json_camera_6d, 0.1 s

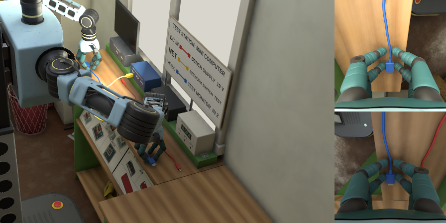R -64 150 1735, -10 80 60, 89 -20 41, 8, tips 19 -12 131, 19 13 131, -19 17 132, -19 -17 132. L -337 -197 2159, -9 81 59, -89 20 -41, 9, tips 19 10 131, 19 -15 131, -19 -17 132, -19 16 132. Base. Camera 1168, 10 -80 -59
{"right": {"position": [-0.064, 0.150, 1.735], "rotation": [-0.446, -0.571, 0.689, 0.889, -0.197, 0.413], "gripper": 0.008, "thumb": [0.019, -0.012, 0.131], "index": [0.019, 0.013, 0.131], "middle": [-0.019, 0.017, 0.132], "ring": [-0.019, -0.017, 0.132]}, "left": {"position": [-0.337, -0.197, 2.159], "rotation": [0.446, 0.559, -0.699, -0.890, 0.196, -0.411], "gripper": 0.009, "thumb": [0.019, 0.010, 0.131], "index": [0.019, -0.015, 0.131], "middle": [-0.019, -0.017, 0.132], "ring": [-0.019, 0.016, 0.132]}, "base": [0.000, 0.000, 0.000]}

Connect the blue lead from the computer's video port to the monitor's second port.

{"right": {"position": [-0.064, 0.152, 1.737], "rotation": [-0.446, -0.573, 0.688, 0.889, -0.194, 0.414], "gripper": 0.000, "thumb": [0.019, -0.006, 0.131], "index": [0.019, 0.008, 0.131], "middle": [-0.019, 0.017, 0.131], "ring": [-0.019, -0.016, 0.131]}, "left": {"position": [-0.337, -0.196, 2.160], "rotation": [0.446, 0.557, -0.700, -0.890, 0.195, -0.413], "gripper": 0.000, "thumb": [0.019, 0.005, 0.131], "index": [0.019, -0.011, 0.132], "middle": [-0.019, -0.017, 0.131], "ring": [-0.019, 0.017, 0.130]}, "base": [0.000, 0.000, 0.000]}
